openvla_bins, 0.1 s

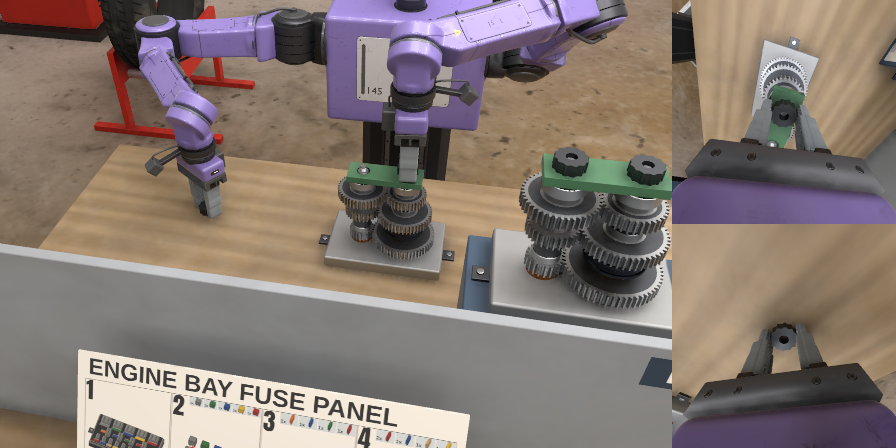R -256 -37 1333, 1 75 66, -69 -47 55, 35. L 121 -97 1119, 2 75 66, -10 66 -75, 35. Base. Camera 1662, -1 -75 -66

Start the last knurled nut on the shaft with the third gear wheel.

128 128 128 128 128 128 1 128 128 128 129 159 156 1 128 128 128
